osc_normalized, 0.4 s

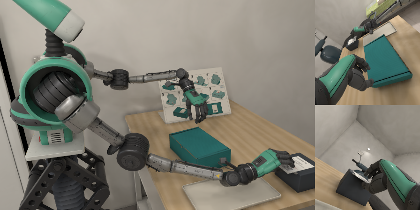R 737 -336 84, 87 -1 -49, 49 -1 87, 18, tips 15 31 125, 21 63 125, 4 63 126, -12 64 122, -28 66 110. L 568 55 134, -2 -2 -100, -30 95 -1, 30, tips 15 -25 124, 21 -69 126, 4 -69 125, -12 -70 121, -28 -72 109. Base. Camera 117 -972 624, 24 91 -35, 96 -28 -5

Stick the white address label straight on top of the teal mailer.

[0.000, 0.000, 0.000, 0.000, 0.000, 0.000, 0.90, 0.000, 0.046, 0.000, 0.000, -0.039, -0.001, 0.000, -0.046, 0.000, 0.000, -0.036, 0.000, -0.001, -0.051, 0.000, 0.000, 0.000, 0.000, 0.000, 0.000, 0.000, 0.38, 0.000, 0.000, 0.000, 0.000, 0.000, 0.000, 0.000, 0.000, 0.000, 0.000, 0.000, 0.000, 0.000, 0.000, 0.000, 0.000, 0.000, 0.000]
